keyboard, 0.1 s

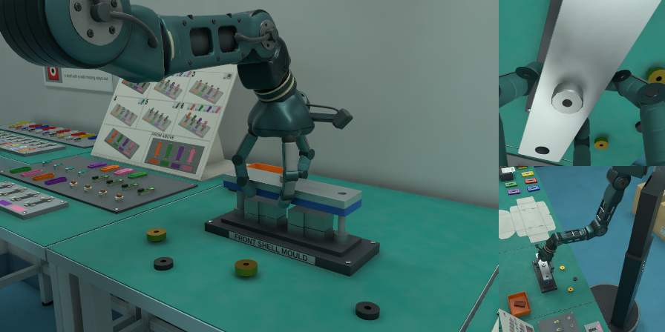R 44 226 707, -1 100 4, -72 2 -70, 62, tips 0 -48 153, 23 13 155, -37 21 152. Base. Camera 313, 0 25 97, 100 0 0

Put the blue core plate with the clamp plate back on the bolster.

> f2 x15
